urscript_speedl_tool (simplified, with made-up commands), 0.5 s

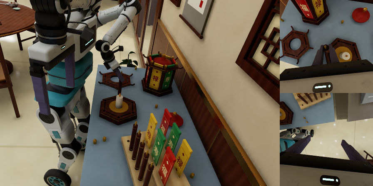R -181 364 460, 0 100 0, -19 0 -98, 128. L -21 652 1061, 44 86 24, 48 0 -88, 20. Base. Camera 834, 8 57 82, 99 -15 0

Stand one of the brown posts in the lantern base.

right: speedl(in_tool([0.000, 0.000, 0.000, 0.00, 0.00, 0.00]), a=5)
right: rq_move(0)
left: speedl(in_tool([0.000, 0.000, 0.000, 0.00, 0.00, 0.00]), a=5)
left: rq_move(185)
set_base([0.000, 0.000, 0.000])
